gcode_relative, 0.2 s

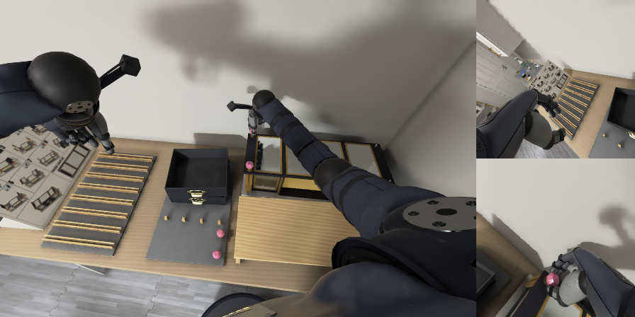R 664 -359 204, -10 5 -99, 91 -40 -11, 19, tips 14 30 124, 24 64 125, 6 64 124, -9 40 60, -21 40 54. L 530 100 475, 0 1 -100, -87 -50 0, 29, tips 15 -25 124, 24 -68 125, 7 -69 125, -10 -40 66, -21 -39 60. Base. Head -25 52. Camera 118 -32 827, 56 -26 -79, -43 -90 0

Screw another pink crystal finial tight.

T1 G91 G1 X0.5 Y0.1 Z0.0 A-0.3 B0.0 C-23.5 S3.8
T1 M100 (thumb) -0.3 -2.3 1.1
T1 M100 (index) 0.5 0.8 1.1
T1 M100 (middle) 0.7 1.8 0.9
T1 M100 (ring) -0.9 0.9 -1.7
T1 M100 (little) -0.3 0.8 -1.1
T2 G91 G1 X0.0 Y0.0 Z0.0 A0.0 B0.0 C0.0 S29.0
